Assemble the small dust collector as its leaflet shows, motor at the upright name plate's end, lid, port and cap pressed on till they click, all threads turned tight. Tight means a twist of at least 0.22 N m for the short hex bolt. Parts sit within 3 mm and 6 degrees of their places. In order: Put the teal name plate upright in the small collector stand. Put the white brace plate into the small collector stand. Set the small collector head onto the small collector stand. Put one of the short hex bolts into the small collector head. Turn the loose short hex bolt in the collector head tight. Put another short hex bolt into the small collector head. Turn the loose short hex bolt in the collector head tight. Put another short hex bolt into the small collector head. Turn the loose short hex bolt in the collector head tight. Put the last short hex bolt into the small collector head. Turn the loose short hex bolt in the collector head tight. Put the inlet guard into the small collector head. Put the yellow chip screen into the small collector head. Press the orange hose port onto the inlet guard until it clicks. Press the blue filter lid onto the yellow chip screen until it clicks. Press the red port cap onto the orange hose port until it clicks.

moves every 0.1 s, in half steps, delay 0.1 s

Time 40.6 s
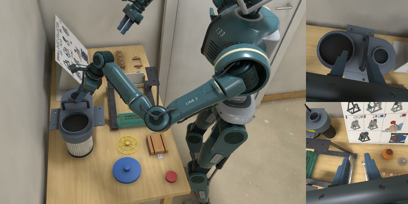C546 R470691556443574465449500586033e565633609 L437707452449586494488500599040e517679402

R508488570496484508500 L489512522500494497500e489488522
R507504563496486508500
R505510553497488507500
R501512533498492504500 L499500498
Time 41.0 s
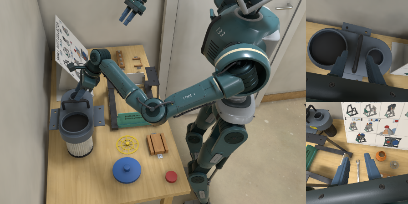C546 R471689571443570457440500580033e575638613 L435709456451587492484500599040e514677407

R499510520500494503500
R500506510
hold
hold
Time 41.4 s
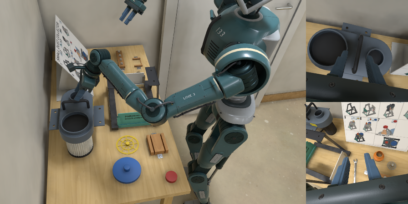C546 R471691575443569454437499578033e576640613 L435709456451587492484500599040e514677407

hold
L496506501
L492512503
L488520504
L485528503
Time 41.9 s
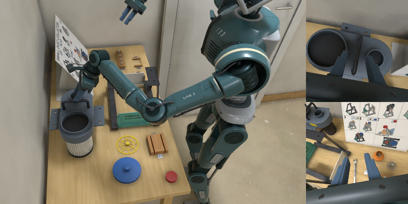C546 R471691575443569455437499578033e576640613 L434711456451587492484500599040e514677408

L485532503e497498507
L486532500e496490501
L487530499
L491528497
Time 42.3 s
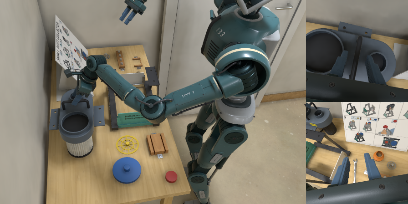C546 R471691575443569455437499578033e576640613 L431718456451587492484500599040e514676410

L494526499
L494522499
L496516501
L497510500
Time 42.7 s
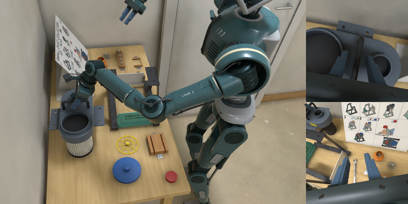C546 R471691575443569455437499578033e576640613 L429723456451587493484500599040e514677411

hold
hold
L500500500501500502460
hold
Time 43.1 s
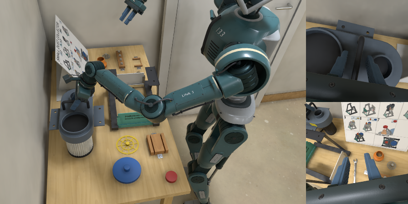C546 R471691575443569455437499578033e576640613 L429724456451587493485500599040e514678412

L500500500500500500500
hold
hold
hold
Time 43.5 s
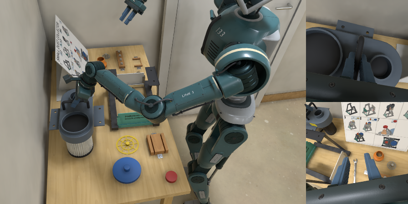C546 R471691575443569455437499578033e576640613 L429724456450586493485499599012e514678411

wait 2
L500496497
L501492492
L502486486
L504476478
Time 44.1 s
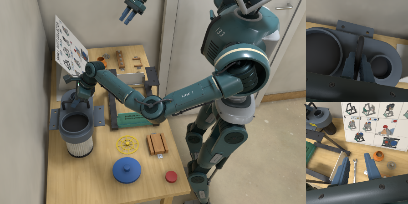C546 R471691575443569455437499578033e576640613 L429724456450587493485499599012e514678411

L504466471
L504454471
R503498500 L503446476
L503444483
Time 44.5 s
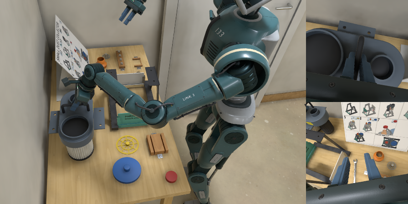C546 R471691575443569455437499578033e576640613 L430722449452587493484500599012e515678406

L502440489
L505426494
L506424498500502503500
L503428500500504503500
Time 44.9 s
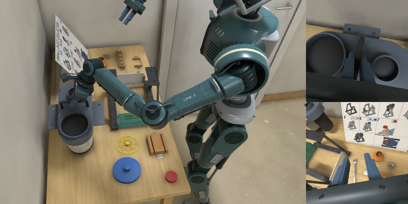C546 R471691575443569455437499578033e576640613 L431714447452587493485499599012e515675402

L502436506500510503500
L498430511501518504500
L498424514501526504500
L499422516501530504500
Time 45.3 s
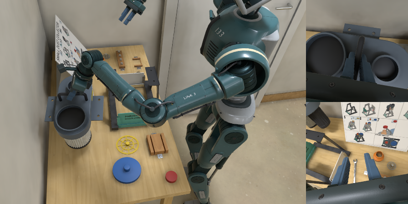C546 R471691575443569455437499578033e576640613 L430703448451587498496500600012e513670401

L499422516502532503500
L499422516502534503500
L501422516501534504500
L501420516501534504500
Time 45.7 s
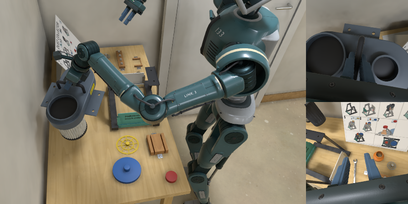C546 R471691575443569455437499578033e576640613 L429691451453587511522500597012e512665399

L504420517502534503500
L507420517502536503500
L508422519501534504500
L508422519501532504500
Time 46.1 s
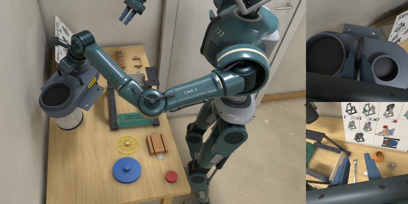C546 R471691575443569455437499578033e576640613 L429679454458587525549499587012e511659400

L511422519501534502500
L514422517501534502500
L518420519501534504500
L519422521501534504500
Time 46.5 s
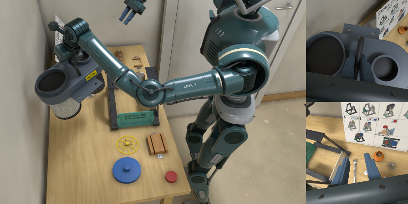C546 R471691575443569455437499578033e576640613 L431668459466587535571499571012e509652403

L522426521502534503500
L524428520502532503500
L527430521502532503500
L530430523501534502500
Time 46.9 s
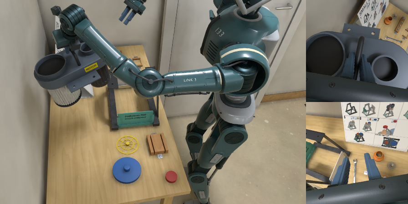C546 R471691575443569455437499578033e576640613 L434657463476587543587499549012e507645407

L536434524501534502500
L537438525501532504500
L540442526502534503500
L544446525501536502500
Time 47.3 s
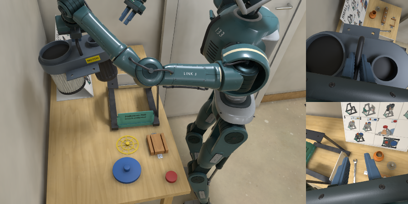C546 R471691575443569455437499578033e576640613 L440649468487587547596499528012e506638412

L547452526501534502500
L548458527501534502500
L551462528501534502500
L551468528501534502500e500478514
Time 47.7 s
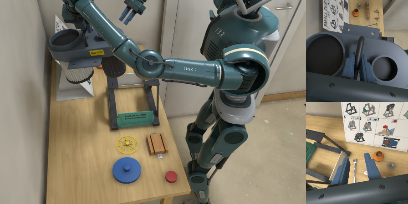C546 R471691575443569455437499578033e576640613 L450643475502587550600499497012e506634417

L553474527501534502500e501478509
L553480527501534502500e502480506
L552486525500534503500e500482507
L550488526500534503500e500482510
